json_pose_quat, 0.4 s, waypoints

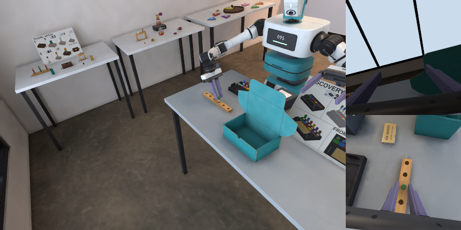R 559 -69 57, -2 44 -90, 100 2 -1, 26. L 481 472 308, 97 3 -23, 0 -99 -12, 128. Base. Camera 1302 870 875, -31 -72 -61, -86 49 -14
{"right": {"position": [0.559, -0.069, 0.057], "rotation": [0.164, -0.682, -0.696, -0.155], "gripper": 0.026}, "left": {"position": [0.481, 0.472, 0.308], "rotation": [0.047, -0.783, 0.037, -0.619], "gripper": 0.128}, "base": [0.000, 0.000, 0.000]}

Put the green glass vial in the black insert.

{"right": {"position": [0.559, -0.069, 0.051], "rotation": [0.163, -0.680, -0.697, -0.158]}}
